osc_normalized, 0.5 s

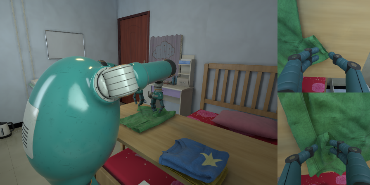R 556 19 874, 0 0 -100, 7 100 0, 30, tips 0 -24 145, 12 23 146, -12 23 147. L 573 243 871, 0 0 -100, -3 100 0, 24, tips 0 21 145, 12 -21 147, -12 -20 147. Base. Camera -276 -666 1273, 66 71 -24, 73 -68 1

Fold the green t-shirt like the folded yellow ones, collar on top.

[0.006, 0.003, -0.101, 0.000, 0.001, 0.013, 0.50, 0.000, 0.000, 0.000, 0.000, 0.000, 0.000, 0.000, 0.000, 0.000, 0.000, 0.000, 0.000, 0.000, 0.000, 0.000, 0.62, 0.000, 0.000, 0.000, 0.000, 0.000, 0.000, 0.000, 0.000, 0.000, 0.000, 0.000, 0.000]
